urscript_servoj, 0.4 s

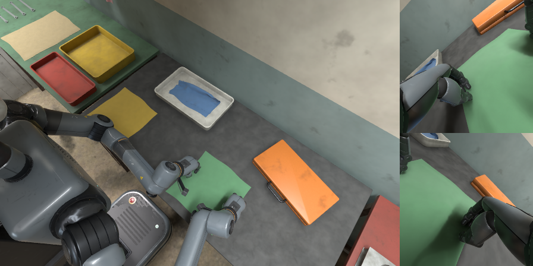R joints -33 59 -1 126 32 -45 30, 414 -400 17, 0 0 -100, 100 1 0, 19, tips 16 25 123, 24 57 125, 6 64 124, -13 40 67. L joints 41 1 -81 91 3 -94 93, 412 -185 17, 0 -1 -100, -100 -1 0, 8, tips 17 -40 124, 25 -65 125, 6 -63 125, -13 -40 67. Torso joints 659. Base. Camera 194 -430 977, 36 32 -88, 67 -74 0
servoj([-0.5682, 1.0324, -0.0089, 2.2009, 0.5630, -0.7936, 0.5179]) # right
rq_move(205) # right
set_thumb([0.016, 0.025, 0.123]) # right
set_index([0.024, 0.057, 0.125]) # right
set_middle([0.006, 0.064, 0.124]) # right
set_ring([-0.013, 0.040, 0.067]) # right
servoj([0.7232, 0.0151, -1.4091, 1.5888, 0.0446, -1.6436, 1.6207]) # left
rq_move(234) # left
set_thumb([0.017, -0.040, 0.124]) # left
set_index([0.025, -0.065, 0.125]) # left
set_middle([0.006, -0.063, 0.125]) # left
set_ring([-0.013, -0.040, 0.067]) # left
set_torso([0.659])
set_base([0.000, 0.000, 0.0000])

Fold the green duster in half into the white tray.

servoj([-0.5685, 1.0315, -0.0147, 2.1966, 0.5650, -0.7947, 0.5164]) # right
rq_move(255) # right
set_thumb([0.018, 0.043, 0.119]) # right
set_index([0.023, 0.048, 0.121]) # right
set_middle([0.006, 0.056, 0.122]) # right
set_ring([-0.013, 0.040, 0.063]) # right
servoj([0.7220, 0.0152, -1.4107, 1.5833, 0.0452, -1.6397, 1.6219]) # left
rq_move(255) # left
set_thumb([0.019, -0.059, 0.117]) # left
set_index([0.024, -0.056, 0.123]) # left
set_middle([0.006, -0.053, 0.122]) # left
set_ring([-0.013, -0.040, 0.064]) # left
set_base([0.000, 0.000, 0.0005])
